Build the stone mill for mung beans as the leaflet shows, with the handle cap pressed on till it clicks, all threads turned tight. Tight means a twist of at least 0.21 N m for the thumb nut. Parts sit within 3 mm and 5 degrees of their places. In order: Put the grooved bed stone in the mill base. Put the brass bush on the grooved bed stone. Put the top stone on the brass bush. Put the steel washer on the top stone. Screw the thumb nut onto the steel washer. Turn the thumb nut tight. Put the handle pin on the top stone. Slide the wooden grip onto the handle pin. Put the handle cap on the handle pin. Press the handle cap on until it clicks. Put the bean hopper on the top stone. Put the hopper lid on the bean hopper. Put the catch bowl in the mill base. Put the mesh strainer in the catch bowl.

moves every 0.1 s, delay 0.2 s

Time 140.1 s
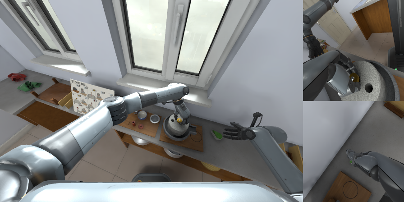C550 R616651318435558550567574501009t571587586i530609619m506616626r482610620e611595204 L548650330497600498434499575026t517476623i525436624m506432625r486457556e468579302 E500550

L500499500t500508500i501489501m500491500r500502504
Lt500510500i501488501r500501505
Lt500506501r500501505
L500496501r500501506
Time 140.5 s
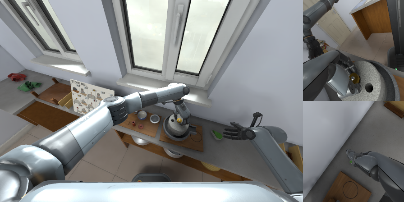C550 R616651318435558550567574501009t571587586i530609619m506616626r482610620e611595204 L548650330497600498434499575038t516481623i526429624m506425625r487459558e468578302 E500550

L502491502t500499500r500501505
L504485503
L506481505r500500502
L507479506
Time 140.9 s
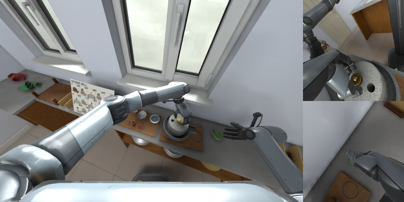C550 R616651318435558550567574501009t571587586i530609619m506616626r482610620e611595204 L549647331497600498434499575046t516485623i526422624m506422625r487460565e468578302 E500550

L507480505
L505483504
L503489503
L501495502
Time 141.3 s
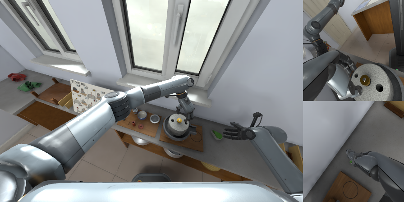C550 R616651318435558550567574501009t571587586i530609619m506616626r482610620e611595204 L552638333497600498434499575046t516484623i526422624m506422625r487460567e471573303 E500550

hold
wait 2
Lt500503501i500496501m500504498
Lt500512502i501487502m500520488
Lt500521500i502478500m500528472
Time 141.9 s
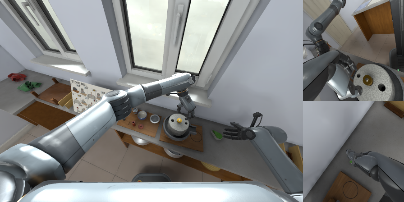C550 R616651318435558550567574501009t571587586i530609619m506616626r482610620e611595204 L553636334497600498434499575046t516484623i526422624m506422625r487460567e472572303 E500550

Lt501523498i502478498m500527459
Lt501517497m500513466
Lm500505480
Lt500503499m500501492
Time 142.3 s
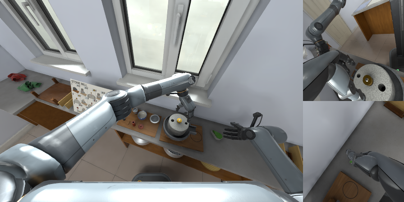C550 R616651318435558550567574501009t571587586i530609619m506616626r482610620e611595204 L553636334497600498434499575062t517504624i528401625m506452595r487460567e472572303 E500550

hold
hold
L499500500t500497501i500502501
L496500502500497500500t500488502i499510501
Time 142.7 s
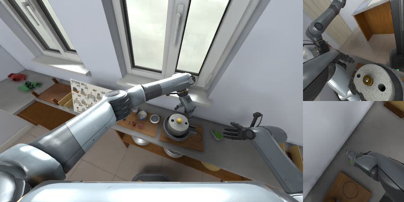C550 R616651318435558550567574501009t571587586i530609619m506616626r482610620e611595204 L553636334497600498434499575071t517513622i529395624m506456575r487460567e472572303 E500550

L491502504500493500500t500483501i499511501
L483504508499489500500t500486501i499511500e473504506
L478505510499486499500t500490500i499511500
L475505510499483499500t500489500i499512500
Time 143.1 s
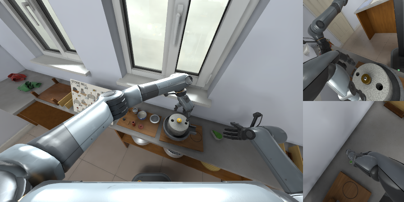C550 R616651318435558550567574501009t571587586i530609619m506616626r482610620e610595204 L550637335497600498429499570051t517499624i528406625m506456575r487460567e468573304 E500550

L474505510498482499500t500487500i499511500
L474506511498482500500t500489500i499511500
L475506511499482500500t500499500i500504500
L475506511499482499500t501485497i499517496m500500498r500500498
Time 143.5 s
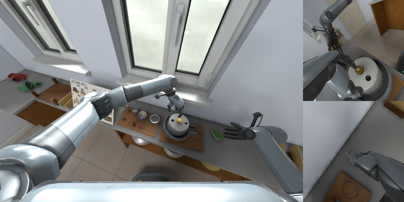C550 R616651318435558550567574501009t571587586i530609619m506616626r482610620e611595204 L539639339499600495413501549031t517485624i527420625m506456575r487460567e452576306 E500550

L474506511499482499500t500501500i500504500m500499500r500500501
L474506511499482499500t499498500m500500501r500500501e469501494
L474506511499482500500t500490498i499510498m500500499r500500499
L474506511498482500500t499500500i500499500m500500501r500500499
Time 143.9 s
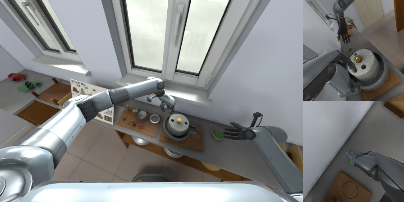C550 R616651318435558550567574501009t571587586i530609619m506616626r482610620e611595204 L528642344501600493403503524019t517478623i526430624m506456574r487460566e437579303 E500550

L474506510499482499500r500500501
L474506510499482499500t500506501m500500501r500500501
L474506510499482500500
L474506511499482500500
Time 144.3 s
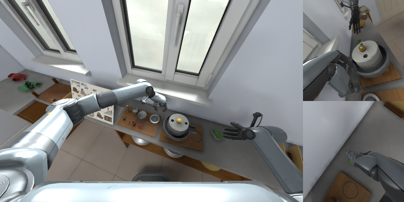C550 R616651318435558550567574501009t571587586i530609619m506616626r482610620e611595204 L516645348504600492400504495019t516478623i526429625m506456575r487460567e424580300 E500550

L474507511499482499500
L474506511499482499500
L474506511499482500500
L474506511499482500500e484499490
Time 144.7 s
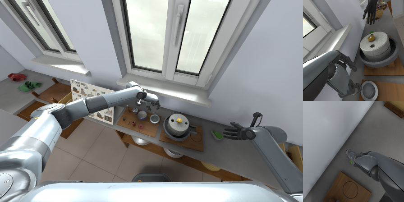C550 R616651318435558550567574501009t571587586i530609619m506616626r482610620e611595204 L505647353507599492405504468020t517479623i526428625m506456575r487460567e415580294 E500550

L475506510499482499500
L474506510499482499500
L474506510499482500500
L474506510498482500500
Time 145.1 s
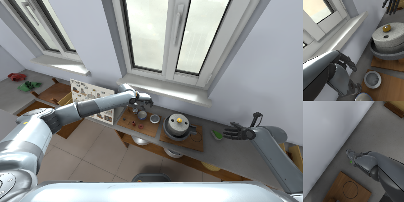C550 R616651318435558550567574501009t571587586i530609619m506616626r482610620e611595204 L494650358510599492418504443020t517479623i526428625m506456575r487460567e407580289 E500550

L475506510498482499500
L474506511499482500500
L474507510499482500500
L474507510499482499500
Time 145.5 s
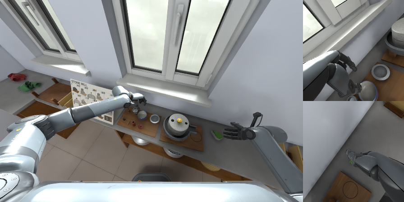C550 R616651318435558550567574501009t571587586i530609619m506616626r482610620e611595204 L482652363513599493437503422021t517479623i526428625m506456575r487460567e403583284 E500550

L474506510499482499500
L474506510499482500500
L475507510499482500500
L475506510499482500500
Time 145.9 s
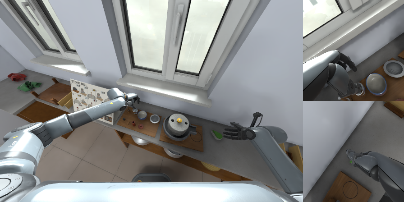C550 R616651318435558550567574501009t571587586i530609619m506616626r482610620e611595204 L471655367516599495461502408021t517479623i526428625m506456575r487460567e401587278 E500550

L475506510499482500500
L475507510499482500500
L475509509499482500500
L480513508500486500500
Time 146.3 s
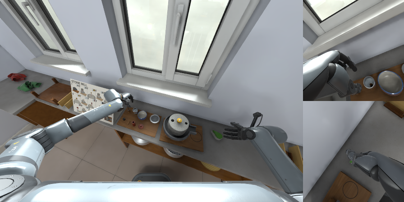C550 R616651318435558550567574501009t571587586i530609619m506616626r482610620e611595204 L460658372517599498488500401021t517479623i526428625m506456575r487460567e401591274 E500550

L484519506499489500500
L492518503500494500500
L497515501500498500500
L500509500
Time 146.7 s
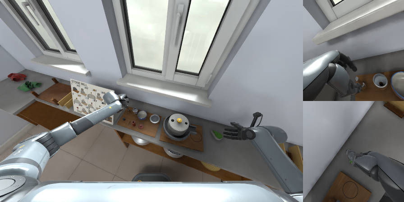C550 R616651318435558550567574501009t571587586i530609619m506616626r482610620e611595204 L452664375517598500508498400021t517479623i526428625m506456575r487460567e404596273 E500550

hold
hold
L498504502e500498503
L496509504
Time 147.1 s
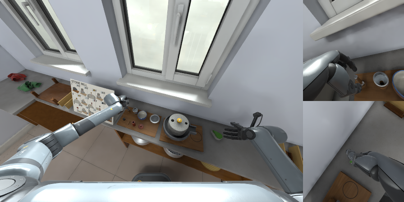C550 R616651318435558550567574501009t571587586i530609619m506616626r482610620e611595204 L451667375518598500508498400021t517479623i526428625m506456575r487460567e405598273 E500550

L495515506499500499500
L497520506
L500520503
L501518501
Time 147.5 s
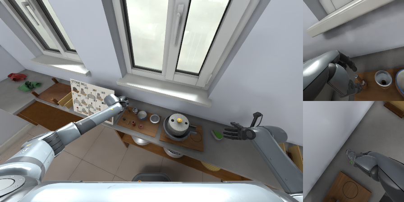C550 R616651318435558550567574501009t571587586i530609619m506616626r482610620e611595204 L450672377518598499508497400021t517479623i526428625m506456575r487460567e407598274 E500550

L501513500500499500500
L502509499
hold
L500501500
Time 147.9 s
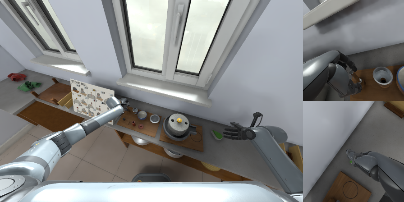C550 R616651318435558550567574501009t571587586i530609619m506616626r482610620e611595204 L450679378519598499509497400021t517479623i526428625m506456575r487460567e411600275 E500550

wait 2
Lt500497500i500502500
Lt500495500i500504500
Lt500495500
Lt500496500i500504500
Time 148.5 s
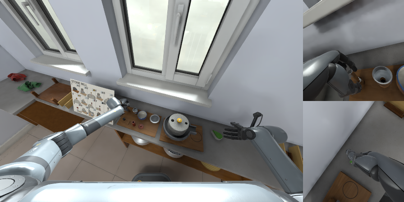C550 R616651318435558550567574501009t571587586i530609619m506616626r482610620e611595204 L450680378519598499509497400019t517478623i526429625m506456575r487460567e412601275 E500550

Lt500496500i500504500
Li500504500
Lt500497500i500504500
Lt500497500i500504500
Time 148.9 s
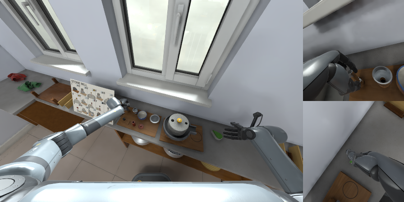C550 R616651318435558550567574501009t571587586i530609619m506616626r482610620e611595204 L450680378519598499509497400011t517472623i525434625m506456575r487460567e412601275 E500550

Lt500496500i500504500
Lt500496500i500504500
Lt500496500i500504500
Lt500496500i500505500
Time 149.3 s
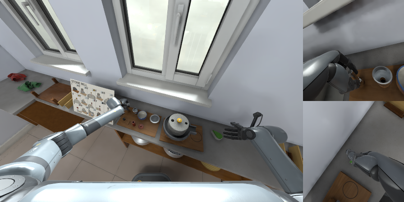C550 R616651318435558550567574501009t571587586i530609619m506616626r482610620e611595204 L450680378519598499509497400004t517468623i525439625m506456575r487460567e412601275 E500550

Lt500496500i500503500
Lt500498499i500503499
Lt501494498i500506497m500500497r500500498
Lt501492497i499509496r500500497
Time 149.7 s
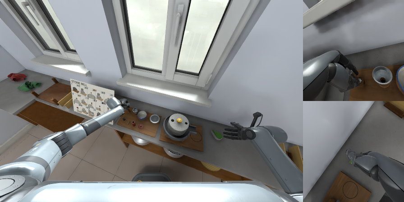C550 R616651318435558550567574501009t571587586i530609619m506616626r482610620e611595204 L450680378519598499509497400000t517466624i524442625m506456575r487460567e412601275 E500550

Lt501491497m500500497r500500497
Lm500500497r500500497
Lt502491497i499509497m500500497r500500497
Lm500500497r500500497
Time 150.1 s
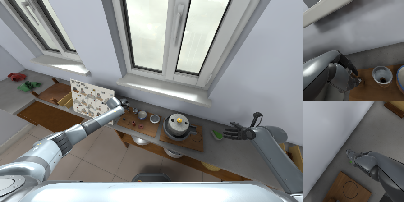C550 R616651318435558550567574501009t571587586i530609619m506616626r482610620e611595204 L450680378518598499509497400000t516465623i524443624m506456572r487460564e412601275 E500550

Lm500500497r500500497
L500498500t503491498m500500497r500500497
L500492500m500500497
L500484500m500500497r500499498
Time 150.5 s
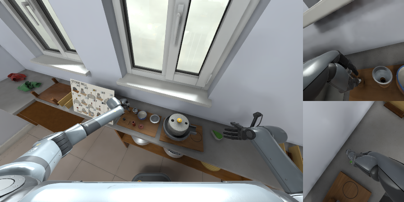C550 R616651318435558550567574501009t571587586i530609619m506616626r482610620e611595204 L451680378519598499509497400000t516464623i524443624m506456568r487460560e412601275 E500550

L500474500
L503467498
L516465492500502500500m500499499r500499499e487488499
L529467487
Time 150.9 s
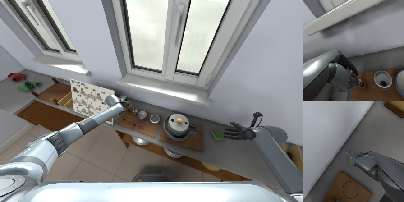C550 R616651317435558550567574501009t571587586i530609619m506616626r482610620e611595204 L451672378518598499509497400000t516464623i524443625m506456565r487459558e409599275 E500550

L535470484499503500500
L537472483499503500500
L538471483500503500500
L538471482500503500500
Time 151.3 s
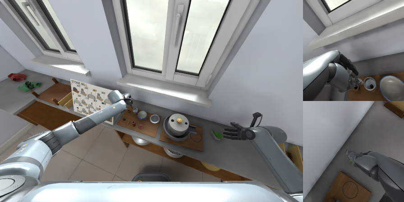C550 R616652318435558550567574501009t571587586i530609619m506616626r482610620e611595204 L463658372518598498505497400000t516464623i524443625m506455564r487458557e405596274 E500550

L538471482500503500500e505499508
L538472483e507498510
L539471483499503499500
L538472483499503500500
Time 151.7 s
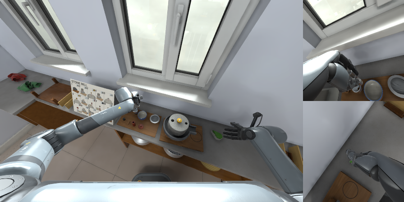C550 R616651318435558550567574501009t571587586i530609619m506616626r482610620e611595204 L480645364518598498502498400000t516464623i524443625m506455564r487458557e407596276 E500550

L538472482500503500500
L537472482500503500500
L537471483500503500500
L538472483500503500500
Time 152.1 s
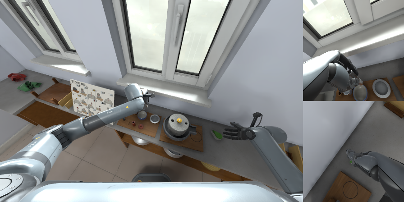C550 R616651317435558550567574501009t571587586i530609619m506616626r482610620e611595204 L497633356518598497497497400000t516464623i524443625m506455564r487458557e412596281 E500550

L539473482499503500500e523496518
L540475481499503500500e526495518
L542481480500503499500t504491497i499510496r500499500e530497515
L544489480500503499500e532499512
